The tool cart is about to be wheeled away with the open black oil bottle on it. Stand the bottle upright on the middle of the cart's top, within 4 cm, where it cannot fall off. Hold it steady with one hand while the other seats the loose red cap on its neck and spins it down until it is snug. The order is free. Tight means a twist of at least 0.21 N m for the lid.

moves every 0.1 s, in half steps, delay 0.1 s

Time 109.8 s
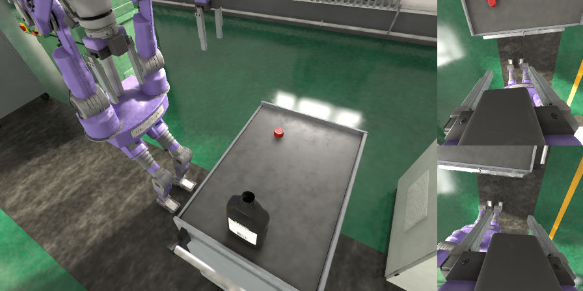C548 R443582375500600500447500415080e374553439 L495585438500600500447500415080e429556506

hold
R500502500 L500502500
Re494488506 Le493486507
R500502500e489474510 L500502500e490470512
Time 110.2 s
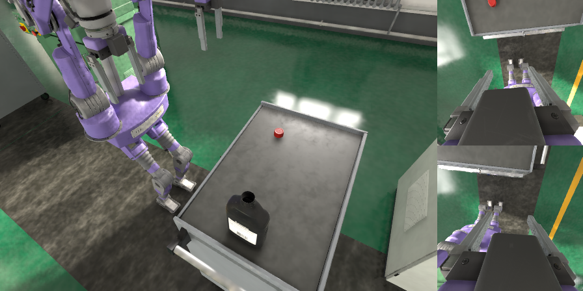C548 R443583375500600500447500415080e374553440 L495585438500600500447500415080e429556506

Re486462515 Le486456517
Re486458515 Le486454517
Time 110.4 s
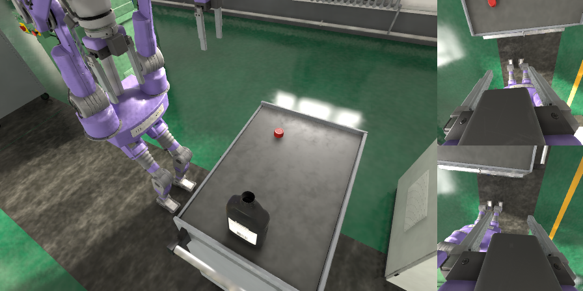C548 R443582375500600500447500415080e373551441 L495585438500600500447500415080e428553507

R500502500e487458513 L500502500e488452516
Re490462512 Le490456512
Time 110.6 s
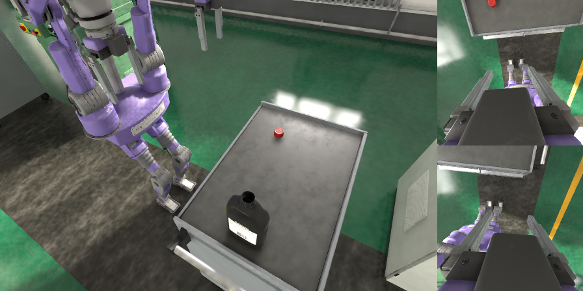C548 R443583375500600500447500415080e372546442 L495585438500600500447500415080e426548509

R500500500e492468509 L500500500e494464510
R500498500e497478505 L500498500e497474505
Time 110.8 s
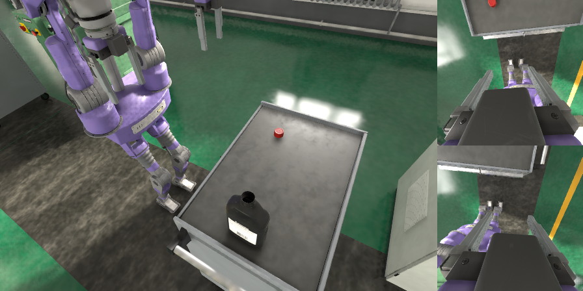C548 R443583375500600500447500415080e370542444 L495585438500600500447500415080e425543511

Re498488503 L500498500e498486503
hold
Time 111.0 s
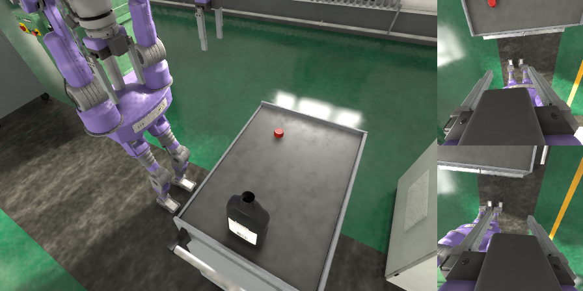C548 R444583375500600500447500415080e370539444 L495585438500600500447500415080e425540511

hold
hold
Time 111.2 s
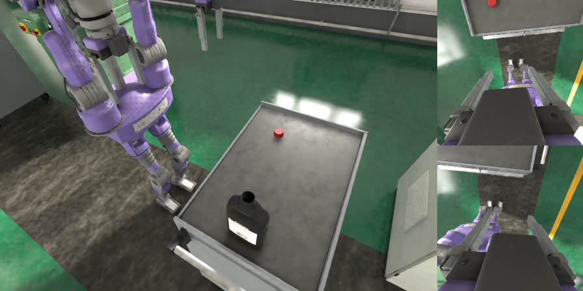C548 R444583375500600500447500415080e370539444 L496585438500600500447500415080e425539512

L500498500
hold
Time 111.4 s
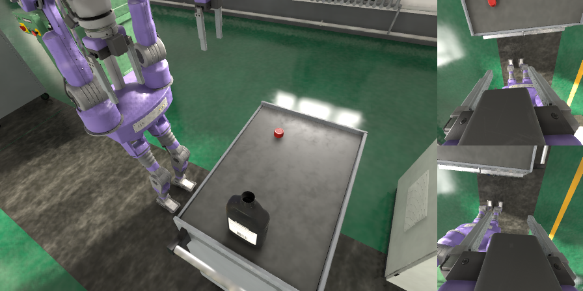C548 R443583375500600500447500415080e370539444 L495585439500600500447500415080e425539511

R508508495498500496500 L509508497
R516524486494500491500 L522522492
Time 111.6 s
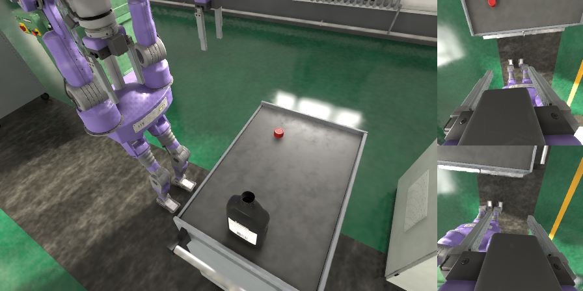C548 R443583375500600500447500415080e370539444 L495585438500600500447500415080e425539512

R530542476489500484500 L540540490500500500497
R545562463483502475500 L561562482500502500500
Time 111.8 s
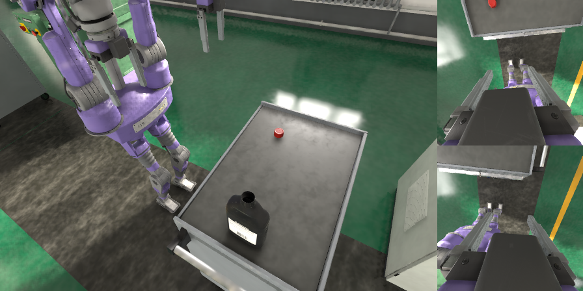C548 R445585373503600498447500415080e369539445 L497587438500600500447500415080e426539510

R554574456481502471500 L573574478500502500495
R555578455480502468500 L576576478
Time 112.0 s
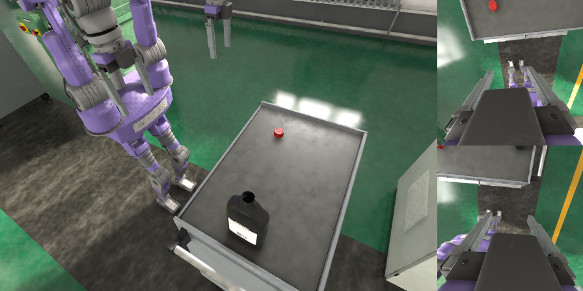C548 R450592370512599492446499416080e368539446 L504594436500600500446500416077e429540507

R555576455478500467500 L575576479
R554574456478500467500 L573576478500502500500
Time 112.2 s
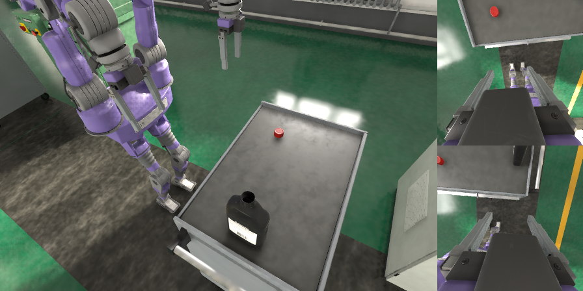C548 R456601364523596484446500416080e367539447 L512602433500600500446500416075e435542503

R554574456480502468500 L575576479500502500496
R554574456479502470500 L575578479
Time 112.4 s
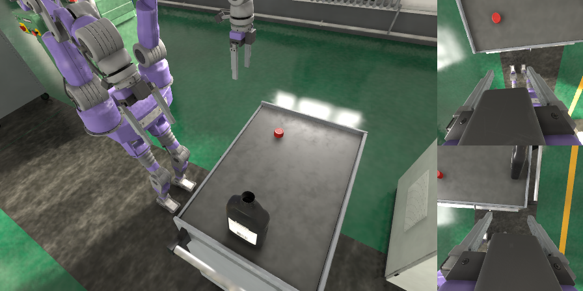C548 R462609360535591477446499416080e367539447 L520611431499600500446500416075e441545498

R555574455477502469500 L575578479499502497500
R554574456478500467500 L573578478
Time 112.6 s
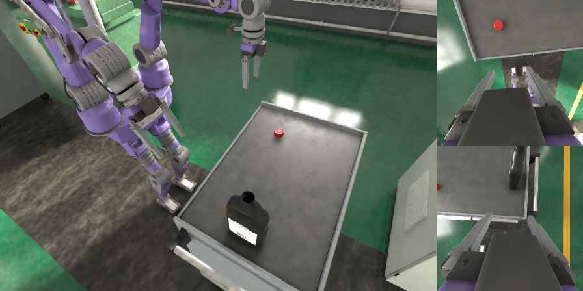C548 R468617355545584470445499417080e369539445 L529619429499600500445500416071e448548493

R552572455480500468500 L571580479500502500496
R555570455480502468500 L568582479
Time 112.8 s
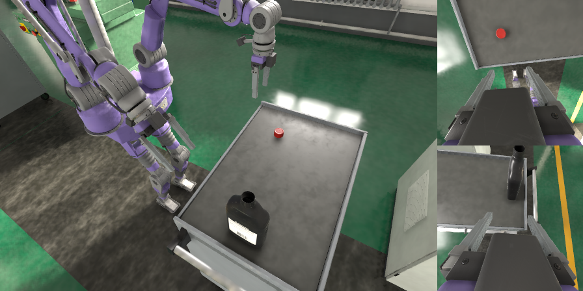C548 R474626350555575463445499417080e374539441 L537628427500600500445500417071e454553489

R557568456480502468500 L565586480
R557566456479502470500 L560588484
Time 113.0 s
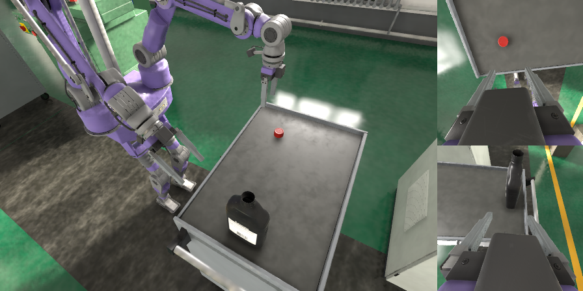C548 R480633345563565457444500417080e381540433 L544637424499600500444500417067e462559485

R554560456481502471500 L549586486499502497496
R548548462485500476500 L535578489
